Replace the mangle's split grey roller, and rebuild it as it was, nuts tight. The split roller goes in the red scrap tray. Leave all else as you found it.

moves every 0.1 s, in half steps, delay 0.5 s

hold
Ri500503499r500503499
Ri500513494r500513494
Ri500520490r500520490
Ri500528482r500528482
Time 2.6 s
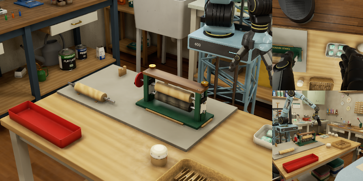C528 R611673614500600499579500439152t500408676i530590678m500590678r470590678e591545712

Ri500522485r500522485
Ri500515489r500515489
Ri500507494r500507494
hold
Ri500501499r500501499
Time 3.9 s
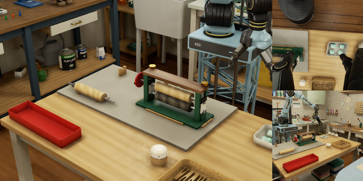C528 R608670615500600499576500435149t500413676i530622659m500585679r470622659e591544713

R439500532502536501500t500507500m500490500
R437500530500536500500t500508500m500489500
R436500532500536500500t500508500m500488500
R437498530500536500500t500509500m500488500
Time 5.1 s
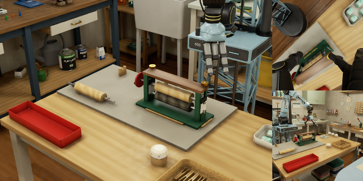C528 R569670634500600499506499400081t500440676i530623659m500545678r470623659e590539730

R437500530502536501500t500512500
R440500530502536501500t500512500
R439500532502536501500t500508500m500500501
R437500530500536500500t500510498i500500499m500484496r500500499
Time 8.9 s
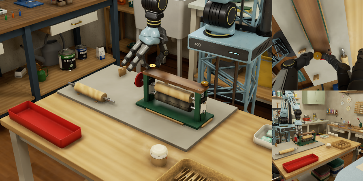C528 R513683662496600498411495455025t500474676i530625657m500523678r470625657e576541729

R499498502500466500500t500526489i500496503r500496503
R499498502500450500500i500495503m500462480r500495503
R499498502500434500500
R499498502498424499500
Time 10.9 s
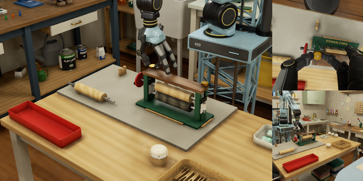C528 R513683662504600498589496454020t500477675i530596676m500521677r470596676e565543736

R501496498502500504500t500511496m500483494
R505490497503500508500t500499500i500501500m500499500r500501500
R510490495i500501500m500501500r500501500
R511492493
R509496484t500501499m500502500
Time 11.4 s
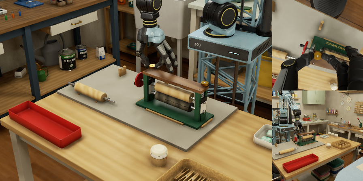C528 R513683662504600498592496461020t500477675i530596676m500521677r470596676e565543736

R508500470t500501499m500503500
R514500462t500499499m500504500
R523502464
R534502476500500500500
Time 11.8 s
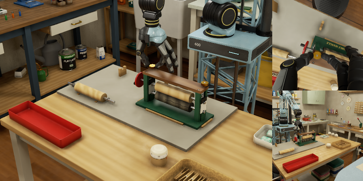C528 R513682662500600500592500461024t500474676i530596676m500521677r470596676e567542736

R542502491t500503499
R540502508t500502499m500501500
R535502524t500503499
R523502538
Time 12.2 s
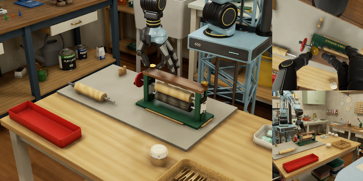C528 R515681657500600500592500461030t500470676i530596676m500524677r470596676e566543734

R510502543
R495500540t500498501i500505497r500505497
R481500534t500497501
R466500521t500495502
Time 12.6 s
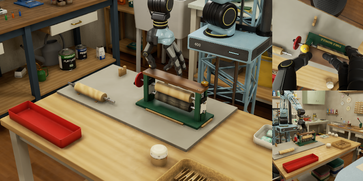C528 R522681653499600500592500462031t500471675i530596676m500526677r470596676e569542733

R459502507t500494502i500502499r500502499
R461502490t500493502
R465502476t500492502
R477504465t500493502
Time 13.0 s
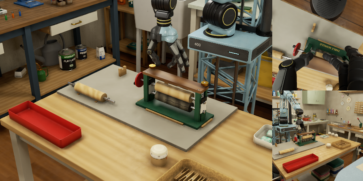C528 R525681661500600500592500461028t500475673i530597676m500527677r470597676e574540738

R490504460
R505502460
R520500464t500501500
R532500478t500503500
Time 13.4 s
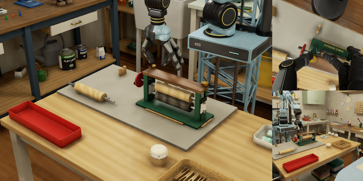C528 R517681664500600500592500461031t500472674i530601673m500527677r470601673e569541737

R538500493t500504500
R539500510t500505499
R536502526t500506499
R526502543t500507499
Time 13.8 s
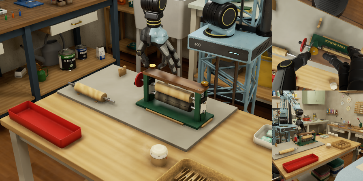C528 R515681657500600500592500461038t500466676i530601673m500527677r470601673e566543733

R509502548t500502500
R492502540
R479502534t500497500
R466500521
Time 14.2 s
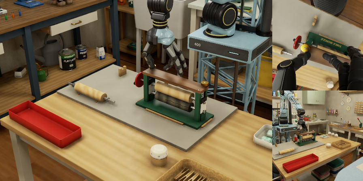C528 R521681653499600499593500462037t500466676i530601673m500527677r470601673e569542733

R459498507t500494501
R459498489t500492502
R464502474t500490503
R475504465t500492502
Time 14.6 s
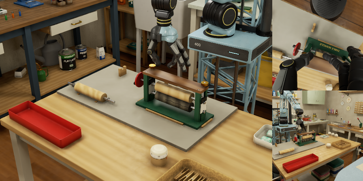C528 R525681661500600500592500461028t500475675i530601673m500527677r470601673e574540738

R490504460
R505504460
R520502464
R529500478t500501500
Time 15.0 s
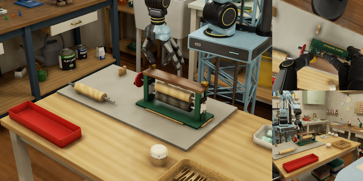C528 R518680664500600500592500461029t500474674i530601673m500527677r470601673e571540738

R538500493t500504500
R539500510t500505500
R536502526t500506499
R526502543t500506499
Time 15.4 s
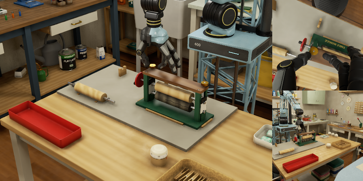C528 R515681656500600500592500461037t500466676i530601673m500527677r470601673e567543733

R509502548
R490500539
R479500534
R466500524t500495501
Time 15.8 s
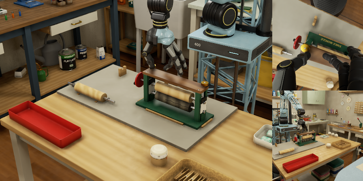C528 R522681653499600499593500462037t500466676i530601673m500527677r470601673e569542733

R458500509t500493502
R459500489t500492502
R462500473t500490502
R474504462t500492502
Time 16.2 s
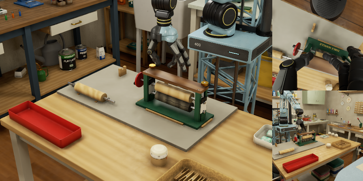C528 R525681661500600500592500462027t500476674i530601673m500527677r470601673e574540738

R488506461t500494502
R506504463
R520502464
R531500476t500502500
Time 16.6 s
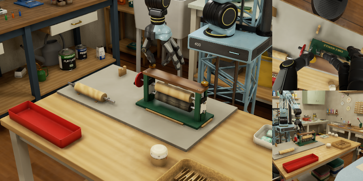C528 R518680664500600500592500461028t500475674i530601673m500527677r470601673e571540738

R538500493t500504499
R539500510t500506499
R536502526t500506498
R526502543t500506498
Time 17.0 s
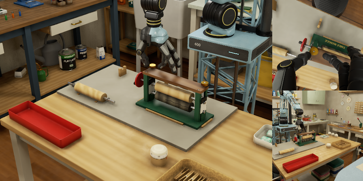C528 R516681656500600500592500461038t500465676i530601673m500527677r470601673e567543733

R509500548t500502499
R492500540
R479500534t500498501
R466500524
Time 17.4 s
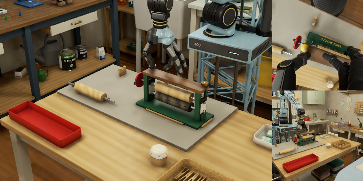C528 R521680653499600499593500462037t500466676i530601673m500527677r470601673e569542733

R458500509t500494502
R459502489t500493502
R464502474t500492503
R476504464t500493502
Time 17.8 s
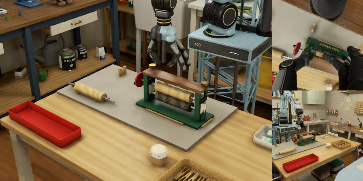C528 R525681661500600499592500462028t500476673i530601673m500527677r470601673e574540738

R490506460t500495502
R504504461
R519504466t500500501
R519502477t500503500
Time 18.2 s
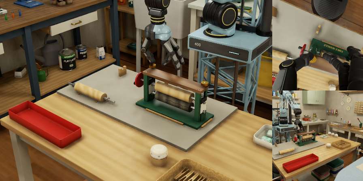C528 R518680664500600500592500461029t500474674i530601673m500527677r470601673e571540738

R509500489
Rt500505499
Rt500506499
R502500501
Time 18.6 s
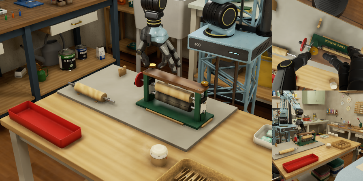C528 R515680656500600500592500461037t500466676i530601673m500527677r470601673e567543733

R514500502t500505498
R530500502
R538500511
R533502523
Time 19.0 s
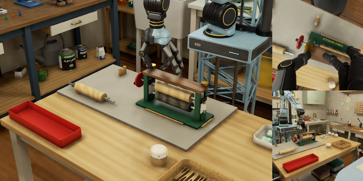C528 R517680653500600500592500461036t500467676i530601673m500527677r470601673e567543732

R523500535
R509498539t500499501i500503499m500501500r500503499
R492500538t500497501i500505497r500505497
R480500533t500496501i500511493r500511493
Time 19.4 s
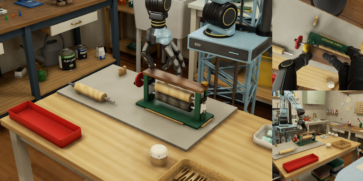C528 R521680653500600500592500462031t500472675i530601673m500527677r470601673e570542733

R468500522t500493502
R458500509t500491503
R459500489t500492502
R465502476t500493502
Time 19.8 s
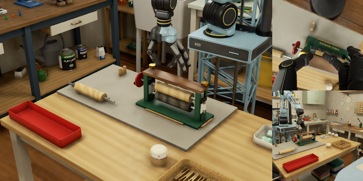C528 R525680659500600499592500461029t500474674i530602673m500527677r470602673e573540737

R474506478
R481508492t500498501
R487506502t500501500i500501499r500501499
R492504503t500502500i500506495m500501501r500506495
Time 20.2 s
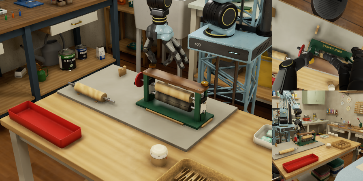C528 R519680665500600500592500461032t500472675i530612667m500527677r470612667e571540738

R494502500t500503499i500509493r500509493
R497500500i500509494r500509494
Ri500506495r500506495
Ri500504497r500504497
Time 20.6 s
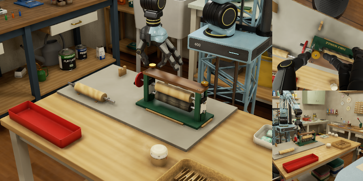C528 R514681661500600500592500461038t500466676i530613666m500527677r470613666e568542735

Rm500499500
Rt500504500m500495500
R503500500499498502500t500507500m500494500
Rt500504500
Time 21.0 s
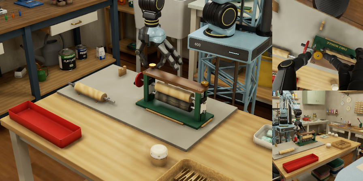C528 R513682662500600500592500461037t500468676i530621660m500529678r470621660e567542735

R502498501500498500500t500504500m500494500
R500500500500488500500t500504500
R500500500500472500500t500500501m500498499
R500500500500452500500t500505498i500498501m500491496r500498501
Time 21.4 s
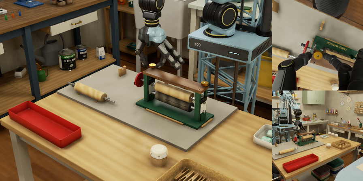C528 R513682662500600500592500461033t500470676i530625657m500526678r470625657e567542735

R500500500500432500500t500510496i500494505m500482493r500494505
R499500502500420500500t500514494i500492506m500478491r500492506
R499500502500418500500t500513495i500492506r500492506
R500500500500420500500t500513496i500492506r500492506
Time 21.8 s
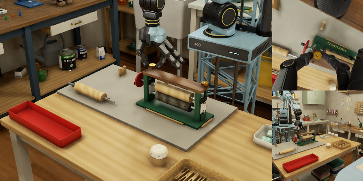C528 R513682662499600499595500468025t500474676i530625657m500522679r470625657e567542736

R498500499500420500500i500492505r500492505
R498500499500428500500i500492505r500492505
R498500499500440500500i500492505r500492505
R500494500500460500500i500492505r500492505
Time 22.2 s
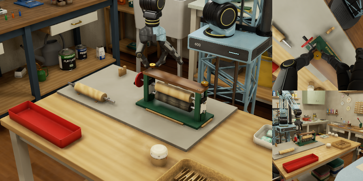C528 R513682662500600499598501519022t500476675i530618662m500521678r470618662e565542738

R500486500i500492505r500492505
R498478499i500492504r500492504
R500472500i500492504r500491504
R500476500
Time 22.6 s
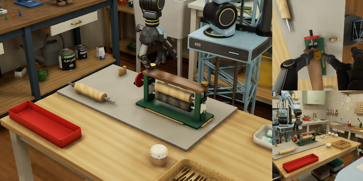C528 R513682662500600500570500571022t500476675i530608669m500521678r470608669e562543740

hold
hold
hold
R497478497500504500500
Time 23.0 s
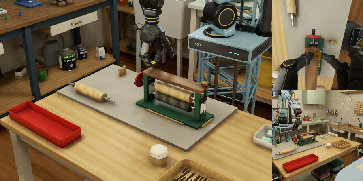C528 R513679662500600500565500576022t500476675i530600674m500521678r470600674e563542741

R492458494500510500500
R485460484500522500500
R478476476501530498500
R475492471500534500500
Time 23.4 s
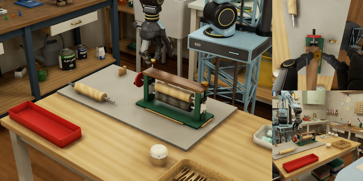C528 R513676662500600500565501576022t500476675i530596676m500521678r470595676e565542742

R475500471500536500500
R475506474500536500500
R474512472500536500500
R474514472502536501500
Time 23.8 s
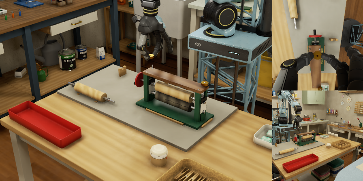C528 R511669660500600499573501568022t500476675i530596676m500521678r470595676e566541742

R477514472500536503500
R475514471499536502500
R475516474500536500500
R475516474500536500500
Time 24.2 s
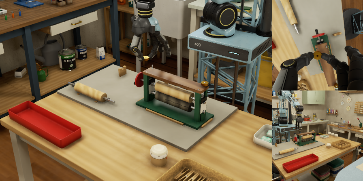C528 R504670653500600500590500543022t500476675i530596676m500521678r470595676e560544737

R477520472499536502500
R475520471499534502500
R474522472500534500500
R474526472500536500500
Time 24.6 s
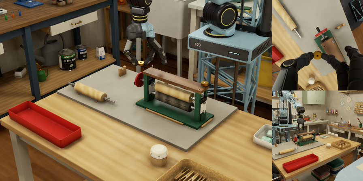C528 R499673647500600500598500518022t500476675i530596676m500521678r470595676e555548730

R475528474499536502500
R477534472499536502500
R475540474499536502500
R478556473500534500500
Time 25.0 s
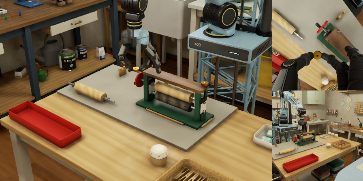C528 R494677641500600500600500494022t500476675i530596676m500521678r470595676e551551726

R478566476500530500500
R486578483499522502500
R492584491499512502500
R498588499
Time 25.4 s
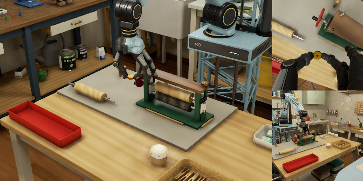C528 R489684635500600500595500467022t500476675i530596676m500521678r470595676e546556718

R498586499
R500576500
R502564501
R500546503
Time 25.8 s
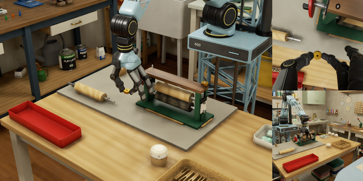C528 R485701631500600500586500449022t500476675i530596676m500521678r470595676e539566708

R499530502
hold
R502504501
hold
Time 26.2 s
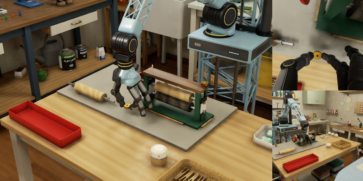C528 R485717631500600500586500449022t500476675i530596676m500521678r470595676e535572703

R500500500
R500500500t500510497m500484495
Rt500503499m500494499
Rt500499500m500501500
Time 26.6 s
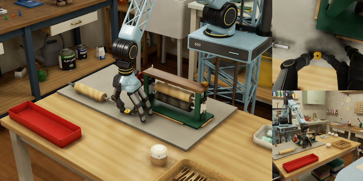C528 R484722631500600500586500449022t500476675i530596676m500521678r470595676e533575701

hold
Rt500499500
Rm500501500
Rt500497500i500502499m500503500r500502499
Rt500492500i500511494m500508500r500511495
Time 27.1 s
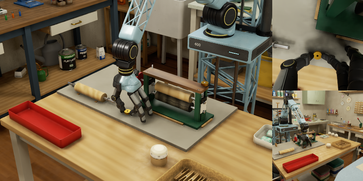C528 R485722631500600500586500449022t500476675i530596676m500521678r470595676e533575701

Rt500491500i500519489m500509500r500516491
Rt500491500i500520488m500509500r500520488
Rt500493500i500517488m500507500r500519487
Rt500495500i500511491r500514490
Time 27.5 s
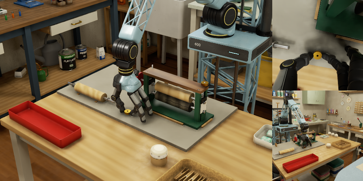C528 R485722631500600500586500449026t500474675i530596676m500524678r470595676e533575701

Rt500499500i500508493m500500499r500509493
Rt500511498i500501499m500483496r500501499
Rt500525493i500496503m500463487r500494505
Rt500537486i500493505m500450475r500492506
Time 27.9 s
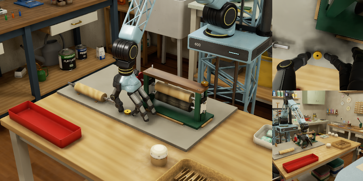C528 R485722631500600500586500449042t500466675i530614665m500532678r470612666e533575701

R500496500t500496502i500503498m500512504r500504497
R500476500t500493503m500518506
R502456501500502500500t500486505m500529510
R506420500500508500500t500491502m500514503
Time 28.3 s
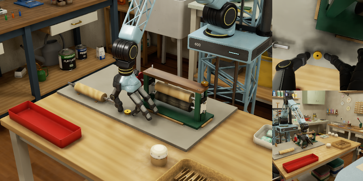C528 R485722631500600500586500449035t500467675i530622658m500526676r470622659e533575701

R515398497500518500500t500498500m500501500
R529394493500536500500m500496499
R543402492501552498500
R557416491501566498500
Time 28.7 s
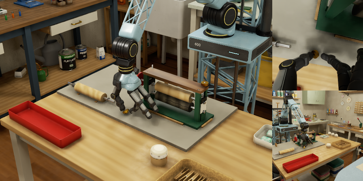C528 R485719631500600500586500449031t500471675i530624658m500526677r470624658e533574702

R563434491501576498500
R564452489500580500500
R564466489503580500500
R564474489501578498500
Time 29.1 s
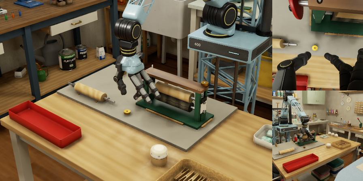C528 R490696630500600499570500429041t500467676i530624657m500532678r470625657e546561708

R563480491500578500500
R563484491500578500500
R563486491501576498500
R562486489501576498500
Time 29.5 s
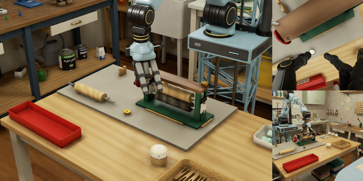C528 R502685628499600499527499404041t500467676i530624657m500531678r470625657e557555709

R560484491500576500500
R563486491500576500500
R562486489500574500500
R562486489500574500500
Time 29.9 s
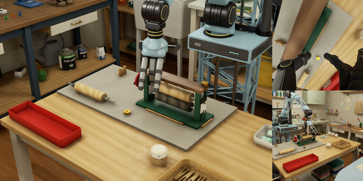C528 R516681626500600499469499405041t500467676i530624657m500531678r470625657e569551708

R560486491500576500500
R560484491500576500500
R560484491501574498500
R562486489501572498500
